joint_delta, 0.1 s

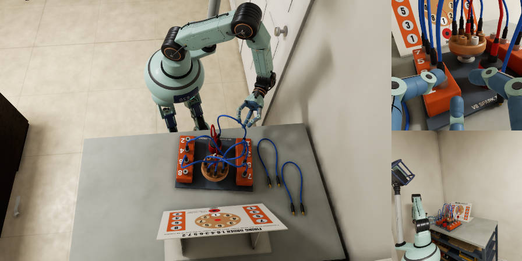R joints -46 42 116 -80 88 -76, 419 122 117, 58 -79 -18, -75 -44 -49, 34, tips 0 -25 147, 21 13 147, -22 13 146. Torso joints 272. Base. Camera 906 -359 1213, -44 21 -87, 44 90 0

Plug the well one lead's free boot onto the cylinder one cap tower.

R497461526517459633499i500500500m500500500 B500500500
